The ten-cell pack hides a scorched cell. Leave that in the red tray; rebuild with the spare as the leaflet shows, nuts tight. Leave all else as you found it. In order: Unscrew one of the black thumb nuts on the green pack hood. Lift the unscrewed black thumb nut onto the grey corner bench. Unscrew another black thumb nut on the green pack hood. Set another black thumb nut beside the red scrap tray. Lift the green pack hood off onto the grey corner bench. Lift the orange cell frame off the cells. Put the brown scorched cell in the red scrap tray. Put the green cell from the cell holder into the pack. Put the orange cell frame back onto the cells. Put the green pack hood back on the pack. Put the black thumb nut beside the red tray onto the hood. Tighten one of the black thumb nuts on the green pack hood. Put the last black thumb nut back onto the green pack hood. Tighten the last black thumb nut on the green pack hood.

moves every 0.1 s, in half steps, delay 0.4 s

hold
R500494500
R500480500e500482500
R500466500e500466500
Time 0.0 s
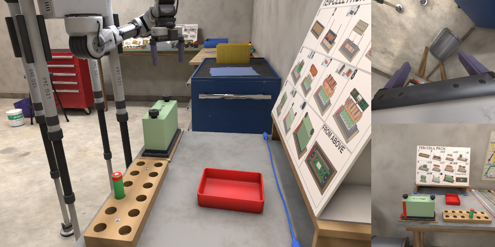C522 R482543503500600500576500565110e451508584

R500460500e500458500
R500466500e500464500
R500480500e500478500
hold
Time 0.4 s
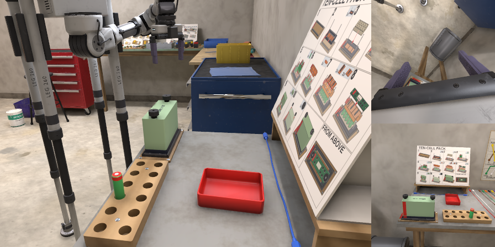C522 R482539503500600500576500565110e451506584

hold
hold
hold
R501500483500500500460
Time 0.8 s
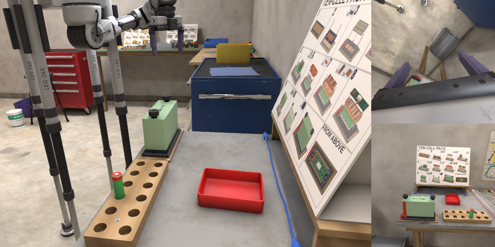C522 R482533503500600500576500565110e451499584

R503500464500502500460
R506500434500506500460
R507500409500508500500
R507500396500508500500
R508502392498508499460e576468415
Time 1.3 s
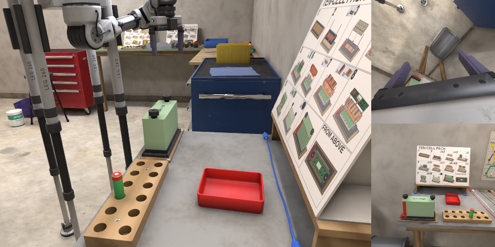C522 R482533501500600500576500565110e452499583

R508502392498510499460e570470410
R508504392498510499472
R508508392498510499500
R509510393498512499500
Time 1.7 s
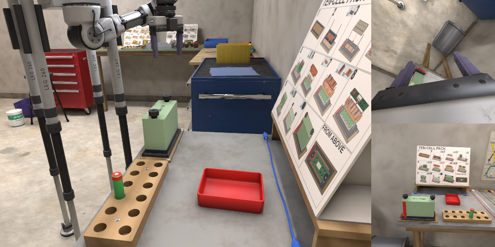C522 R483534484499600501579500561083e467493570

R508516395498512499500
R508522398498510499500
R508530408500508500500
R506536424500506500500
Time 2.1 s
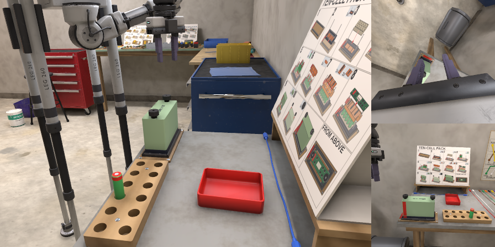C522 R484535460500600501584500555042e481488550

R504534450498504499500
R503528477
R503518492497502500500
R501510498
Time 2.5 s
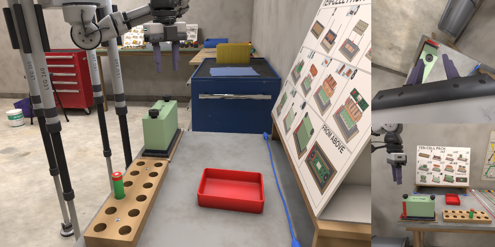C522 R486539438500600501588500548042e490489528

R500504500500500500500
hold
hold
R499512502500500500494
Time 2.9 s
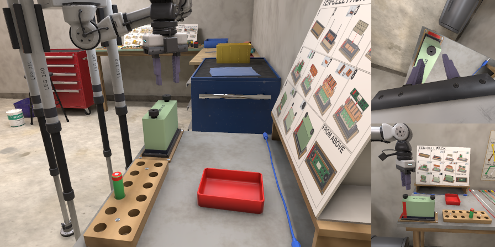C522 R486545431500600500589500546042e492492521

R498526503
R496538505
R494542505
R494536505
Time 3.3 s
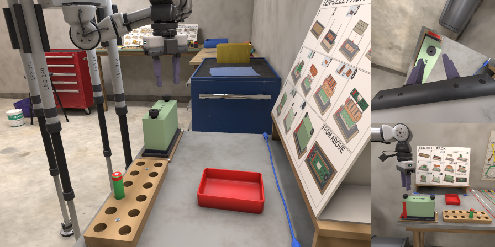C522 R486546431500600500589500546042e492492521

R496526505500502500500
R499516502
R500508500
R500504500
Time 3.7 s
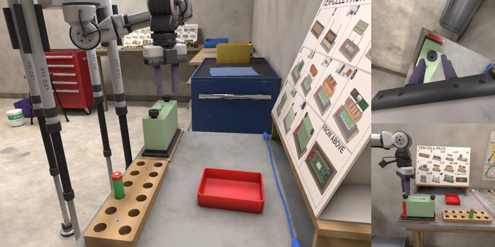C522 R485553432500600500589500546036e493495522

hold
hold
hold
R500500500500500500481
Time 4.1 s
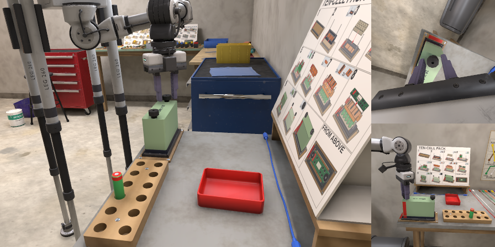C522 R485557432500600500589500545036e493497523

hold
hold
hold
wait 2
R500500500500474500500
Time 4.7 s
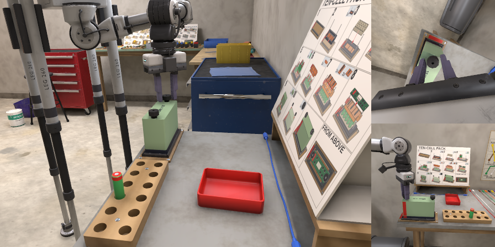C522 R485558432500600500589500545026e493498523

R500500500500430500504
R500500500500400500500e494472501
R500500500500390500500
R500498500500390500500
R498498499500390500500
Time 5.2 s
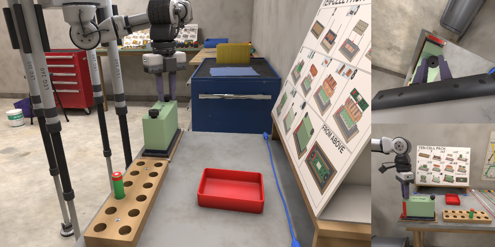C522 R485558432500600500586500551024e493497523

R498498499500390500500
R498498499498390499500
R500498500498388499500
R501498498497388500500e497494500
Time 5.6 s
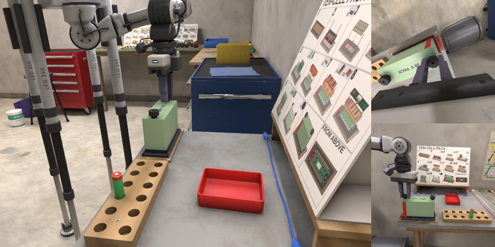C522 R485558432500600500534500594024e492491522

R501498498498390499500e500502503
R501498498498390499500
R500498500498390499500e500502503
R500498500498390499500e502508504
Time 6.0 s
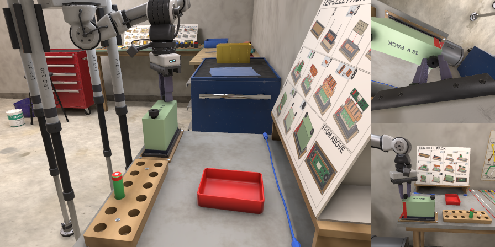C522 R484558432500600500445500583024e490486522

R501498498498390499500
R501498498498388499500e500502503
R500498500498388499500e502508504
R500498500498390499500
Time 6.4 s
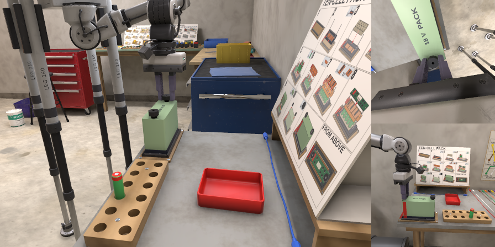C522 R484557432500600501401500515024e490486522

R500498500498390499500e500500500
R500498500498390499500e502506501
R501498498498390499500
R500498500500388500500e500500500
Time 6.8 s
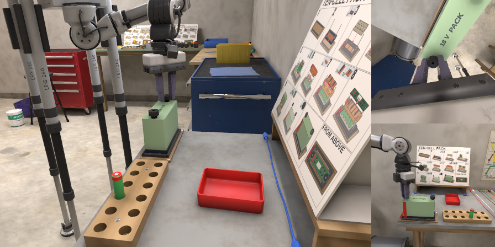C522 R484557432500600500422500437024e490486522

R500498500498388499500e503512502
R500498500498390499500
R500498500500390500500
R500498500498390499500
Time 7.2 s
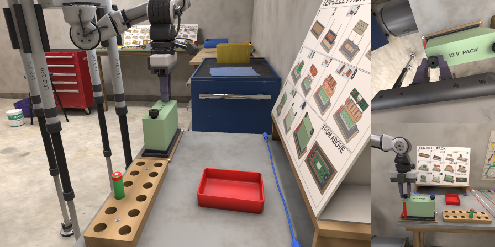C522 R484557432500600500493500400024e490485522

R500498500498414499500
R500498500500458500500
hold
hold
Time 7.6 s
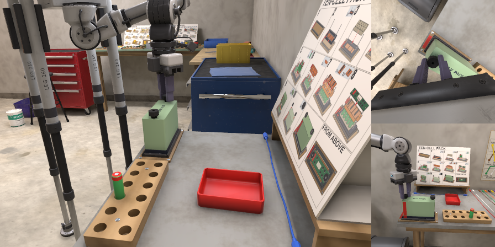C522 R484557432500600500569500428024e490484521

hold
hold
hold
R499496502
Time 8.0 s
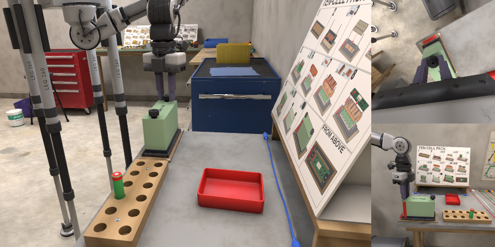C522 R484557432500600500592500460024e488480521

hold
hold
hold
R502496501498500499510
R502496501498500499509
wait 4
R500502500500526500500
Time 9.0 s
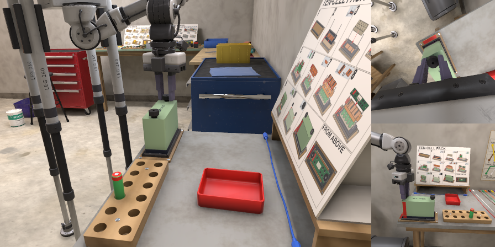C522 R484557432500600500592500460024e488480521

R500500500500572500500
R500500500500604500500e512536504
R500500500500614500500
R500502500501616498500
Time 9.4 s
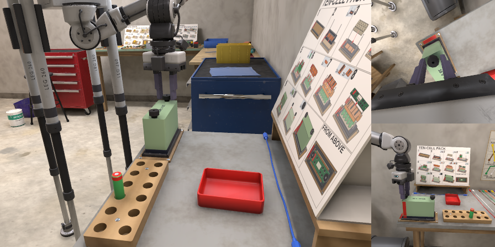C522 R485557432500600500592500460033e488480521

R500500500501616498500
R498500499500616500500
R500500500500614500500
R500500500501614498500
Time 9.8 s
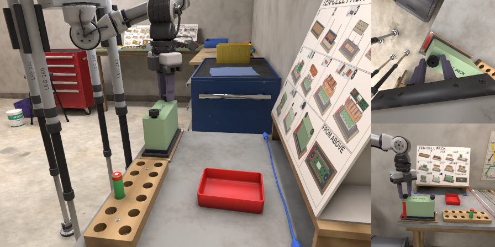C522 R485557432500600499546500411033e490486523

R500500500501616498500e507528501
R500500500500616500500
R500500500500616500500
R500500500501616498500
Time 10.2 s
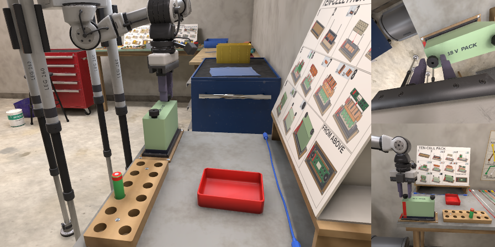C522 R485557432500600499462499407033e492492523

R500500500501616498500
R500500500502616501500
R500500500502616501500
R500500500500616500500
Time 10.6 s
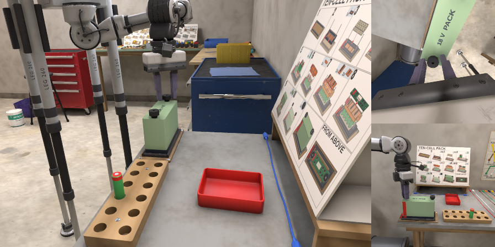C522 R485557432500600499405500469033e493497523

R500500500500614500500e503522500
R500500500500614500500
R500500500500616500500
R500502500501616498500
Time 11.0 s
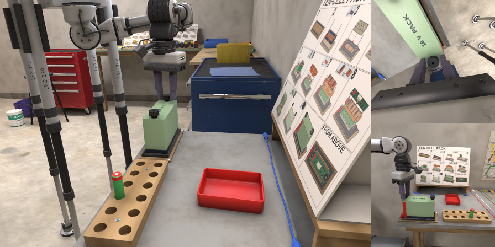C522 R484557432500600500415500553033e494501523

R500502500501616498500
R500500500500616500500
R500500500500616500500
R500500500500616500500
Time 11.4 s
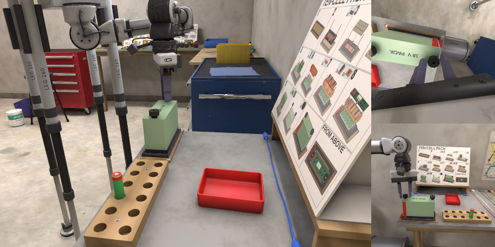C522 R484557432500600500485500599033e494505522

R500500500501616498500
R500500500501590498500e501512498
R500500500500544500500
hold
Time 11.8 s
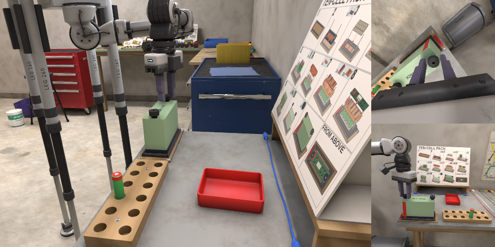C522 R485557432500600500566500575033e495508522

hold
hold
hold
hold
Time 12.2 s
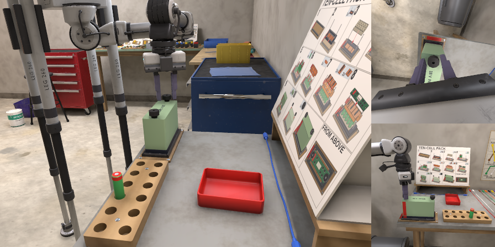C522 R484557432500600500598500522033e495510522

R500502500
hold
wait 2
R500500500500500500488
hold
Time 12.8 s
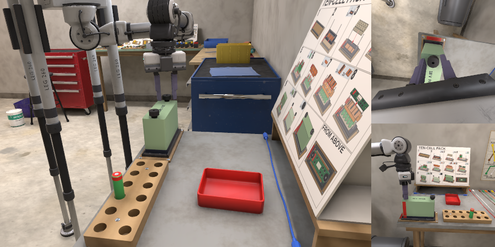C522 R485557432500600500598500522033e495510522

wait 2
R500500500500474500500
R500500500500428500500
R500500500500396500500
R500500500500386500500
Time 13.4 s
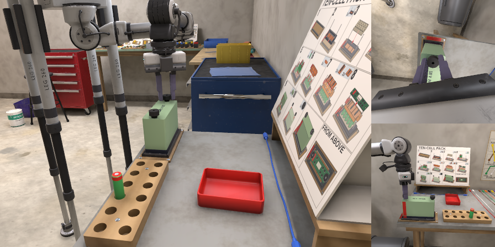C522 R485557432500600500598500522024e495510522

R500500500500384500500
R498500499499384502500e500494497
R498500499499386502500
R498500499499386502500
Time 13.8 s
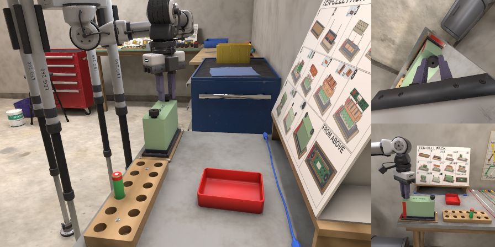C522 R485557432500600500571500571024e495509522

R500500500499384502500
R500500497498384499500
R500500497498384499500
R501500498498386499500
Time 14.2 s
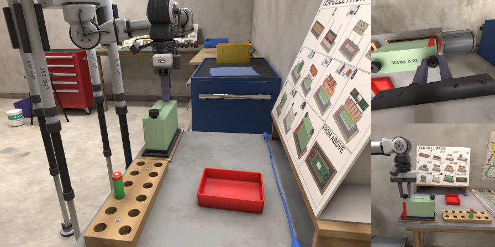C522 R485557432500600500492500600024e495506522

R501500498497386500500
R501500498498384499500
R501500498498384499500
R501500498498384499500
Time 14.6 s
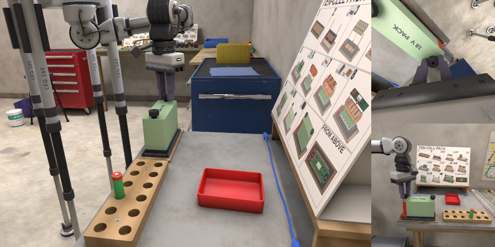C522 R484557432500600501419500558024e494502522

R501500498498384499500e496484502
R501500498498384499500
R500500500500386500500
R500500500500386500500
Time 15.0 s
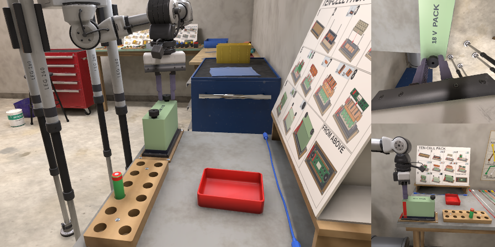C522 R484557432500600500403500476024e493498523

R500500500498384499500
R500500500498384499500
R500500500499384502500e494480501
R500500500499384502500
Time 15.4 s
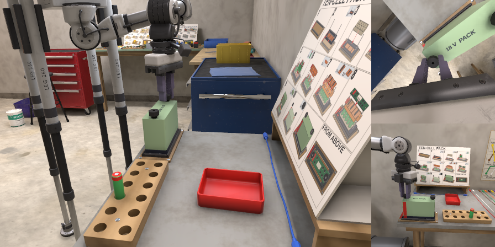C522 R484557432500600500455500411024e492494522

R500500500500386500500
R500500500500386500500
R500500500500410500500
R502500501500456500500
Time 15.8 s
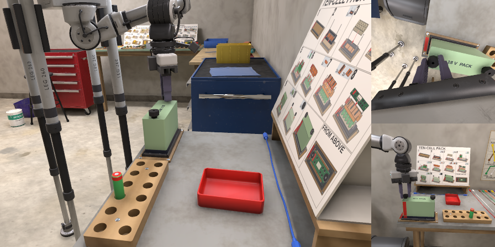C522 R484557432500600500539500408024e491488522

hold
hold
R500500500500500500510
R500500500500500500509
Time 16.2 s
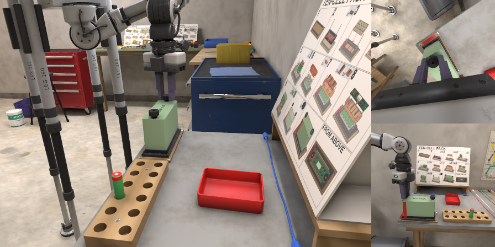C522 R484557432500600500590500457024e489482521

hold
hold
R500500500500508500500
R500500500500548500500
R500500500500592500500e511532506
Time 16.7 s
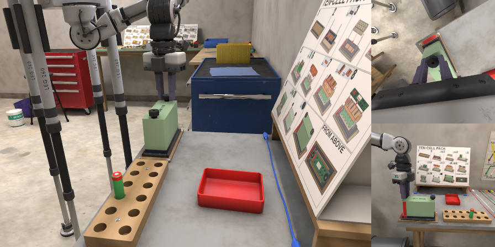C522 R485557432500600500591500458033e489481521

R500500500500612500500
R500502500500614500500
R500500500500616500500
R500500500501616498500
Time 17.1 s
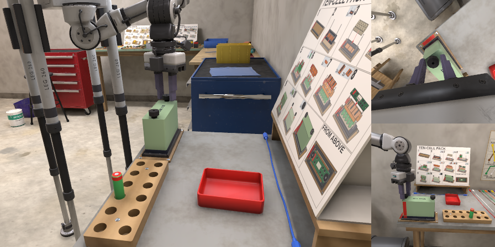C522 R485557432500600500578500437033e489483521

R500500500501616498500
R500500500500616500500
R500500500500616500500
R500500500500616500500e506530502
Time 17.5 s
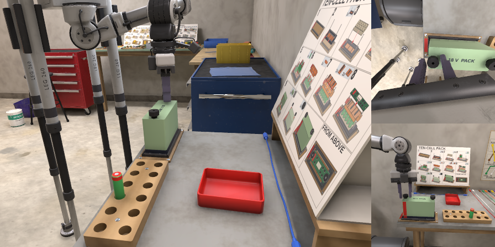C522 R485557432500600500502500400033e491490522

R500500500500616500500
R500502500500614500500
R500500500500614500500
R500500500500616500500
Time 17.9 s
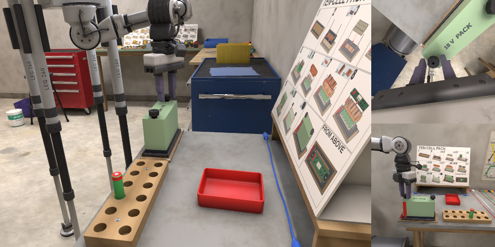C522 R485557432500600500425500434033e493495523

R500500500501616498500
R500500500501616498500
R500500500500616500500
R500500500500616500500
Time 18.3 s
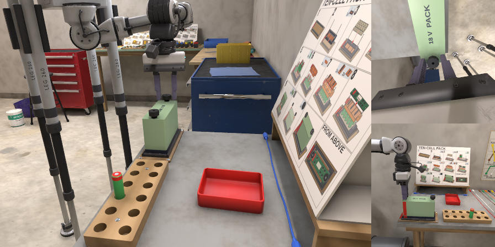C522 R485557432500600500401500514033e494500523

R500500500500616500500
R500500500501616498500
R500500500501614498500e502520497
R500500500501614498500
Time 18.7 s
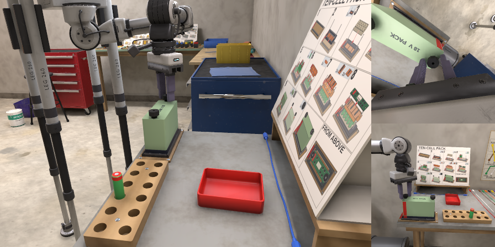C522 R485557432500600500447500585033e494503523

R500500500502616501500
R500500500502616501500
R500500500500616500500
R500502500500608500500
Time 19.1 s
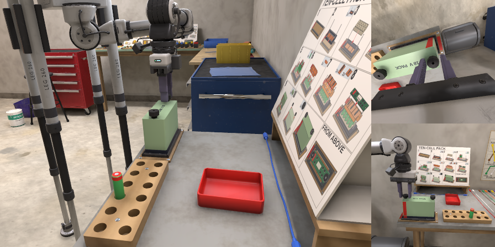C522 R485557432500600500531500595033e495507522

R500502500501568498500
R500500500
R500500500500504500500
R500500500
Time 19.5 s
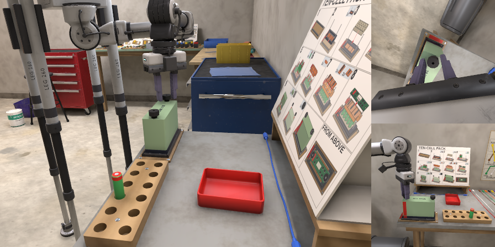C522 R485557432500600500592500538033e495510522

hold
R500500500500498500488
hold
hold
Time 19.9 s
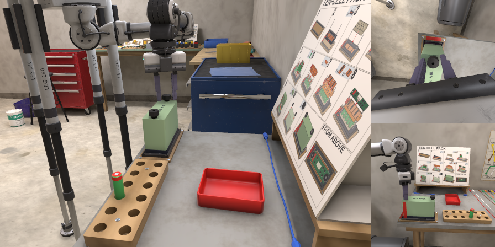C522 R485557432500600500598500519033e495510522

hold
hold
hold
R500500500500492500500
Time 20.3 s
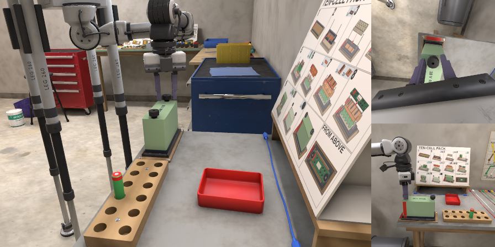C522 R485557432500600500598500520031e495510522

R500500500500452500500
R500500500500410500500
R500500500500390500500
R500500500500384500500e500496500
R500500500500384500500
